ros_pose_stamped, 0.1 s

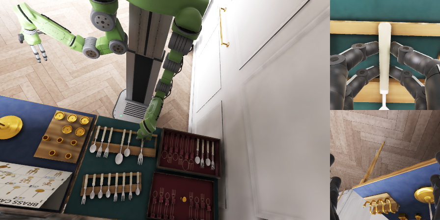R 188 -620 260, 8 -30 -95, 49 84 -23, 126, tips 18 -74 147, 18 74 147, -18 74 147, -18 -74 147. L 471 154 35, 0 0 -100, -13 99 0, 8, tips 18 11 146, 18 -13 146, -18 -13 146, -18 12 146. Base. Camera 767 127 1100, -46 11 -88, -20 95 22
right_pose: {position: {x: 0.1881, y: -0.6201, z: 0.2599}, orientation: {x: 0.243, y: 0.957, z: -0.137, w: 0.076}}
right_gripper: {position: 0.1261}
right_thumb: {thumb_x: 0.0184, thumb_y: -0.0738, thumb_z: 0.1467}
right_index: {index_x: 0.0184, index_y: 0.0737, index_z: 0.1467}
right_middle: {middle_x: -0.0184, middle_y: 0.0737, middle_z: 0.1467}
right_ring: {ring_x: -0.0184, ring_y: -0.0737, ring_z: 0.1467}
left_pose: {position: {x: 0.4709, y: 0.1544, z: 0.0352}, orientation: {x: -0.065, y: 0.998, z: -0.002, w: 0.002}}
left_gripper: {position: 0.0083}
left_thumb: {thumb_x: 0.0184, thumb_y: 0.0111, thumb_z: 0.1464}
left_index: {index_x: 0.0184, index_y: -0.0131, index_z: 0.1465}
left_middle: {middle_x: -0.0184, middle_y: -0.0125, middle_z: 0.1463}
left_ring: {ring_x: -0.0184, ring_y: 0.0117, ring_z: 0.1460}
base: {forward: 0.0000, left: 0.0000, turn_left: 0.000}

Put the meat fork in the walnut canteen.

right_pose: {position: {x: 0.1881, y: -0.6199, z: 0.2599}, orientation: {x: 0.243, y: 0.957, z: -0.137, w: 0.076}}
left_pose: {position: {x: 0.4671, y: 0.1855, z: 0.0590}, orientation: {x: -0.060, y: 0.998, z: -0.001, w: 0.001}}
left_gripper: {position: 0.0000}
left_thumb: {thumb_x: 0.0184, thumb_y: -0.0005, thumb_z: 0.1410}
left_index: {index_x: 0.0184, index_y: 0.0039, index_z: 0.1394}
left_middle: {middle_x: -0.0184, middle_y: 0.0032, middle_z: 0.1394}
left_ring: {ring_x: -0.0184, ring_y: -0.0028, ring_z: 0.1398}
base: {forward: -0.0001, left: 0.0001, turn_left: 0.000}
